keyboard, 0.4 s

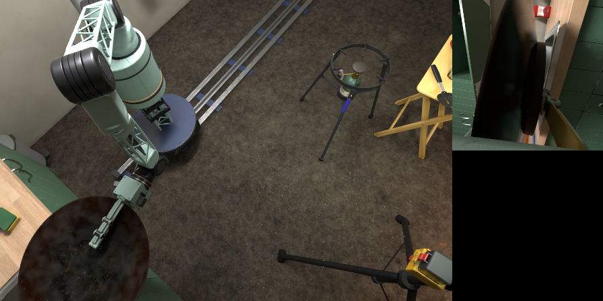R -548 986 99, -44 -7 -90, -2 100 -6, 43. Base. Camera 1981, -9 91 40, 100 10 0

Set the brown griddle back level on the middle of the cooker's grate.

> d88 r10 w34 k1 q10 x42
